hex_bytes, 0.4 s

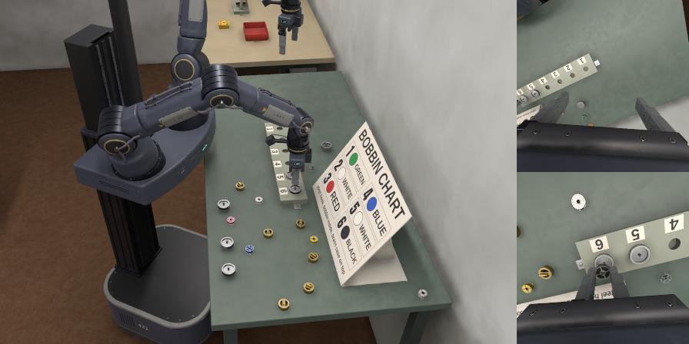R 125 1073 1237, 0 100 0, 7 0 100, 23. L 111 812 1673, 0 100 0, 41 0 91, 110. Base. Camera 1155, 0 65 76, 100 0 0

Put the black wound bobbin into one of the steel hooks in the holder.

7FE81280680E80D7D9FD8800800800800800800000800800800
